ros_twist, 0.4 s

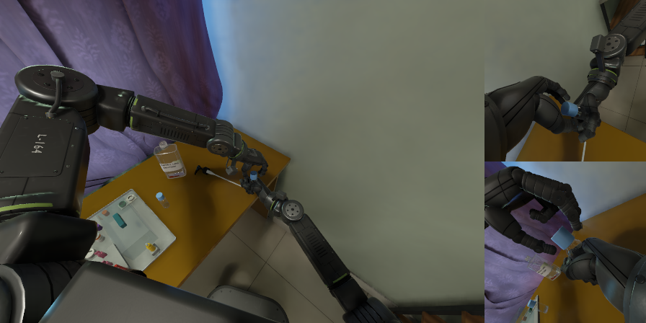R 458 119 883, -20 98 3, 97 20 -14, 0, tips 18 54 89, 18 34 59, 4 33 59, -9 29 52, -19 29 47. L 481 70 928, 0 1 -100, -53 85 1, 37, tips 13 -14 104, 20 -64 106, 6 -64 105, -9 -34 55, -18 -33 50. Base. Head 14 49. Camera 130 20 1397, 64 16 -75, 25 -97 0

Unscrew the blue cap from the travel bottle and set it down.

right_twist: {linear: {x: 0.007, y: 0.008, z: 0.068}, angular: {x: 0.35, y: 0.65, z: 0.06}}
right_gripper: {position: 0.000}
right_thumb: {thumb_x: 0.000, thumb_y: 0.000, thumb_z: 0.000}
right_index: {index_x: 0.000, index_y: 0.000, index_z: 0.000}
right_middle: {middle_x: 0.000, middle_y: 0.000, middle_z: 0.000}
right_ring: {ring_x: 0.008, ring_y: 0.000, ring_z: -0.002}
right_little: {little_x: -0.006, little_y: 0.011, little_z: -0.005}
left_twist: {linear: {x: 0.028, y: -0.002, z: 0.030}, angular: {x: 0.12, y: -0.49, z: -1.27}}
left_gripper: {position: 0.037}
left_thumb: {thumb_x: 0.000, thumb_y: 0.000, thumb_z: 0.000}
left_index: {index_x: 0.000, index_y: 0.000, index_z: 0.000}
left_middle: {middle_x: 0.000, middle_y: 0.000, middle_z: 0.000}
left_ring: {ring_x: 0.000, ring_y: 0.000, ring_z: 0.000}
left_little: {little_x: 0.000, little_y: 0.000, little_z: 0.000}
cmd_vel: {linear: {x: 0.000, y: 0.000}, angular: {z: 0.000}}
head: {pan: 0.00, tilt: 0.00}
